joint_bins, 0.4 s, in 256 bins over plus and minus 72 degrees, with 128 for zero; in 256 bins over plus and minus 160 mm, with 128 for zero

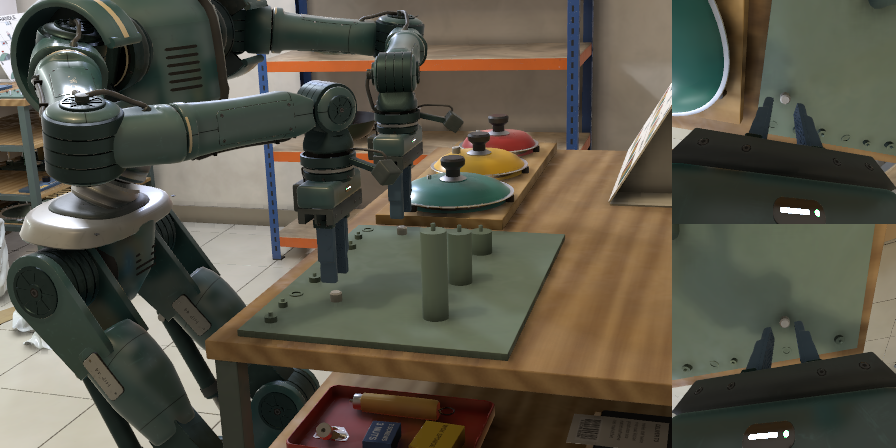R joints 72 55 -79 111 -101 91 -126, 424 -242 52, 0 -1 -100, 2 -100 1, 30. L joints 82 26 -91 103 -98 87 -102, 419 58 51, 0 0 -100, 1 -100 0, 30. Torso joints 323. Base. Camera 880 -1374 461, -36 89 -28, 93 35 -6

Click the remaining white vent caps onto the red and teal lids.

128 128 128 128 128 128 128 69 128 128 128 128 128 128 128 70 128 128 128 128
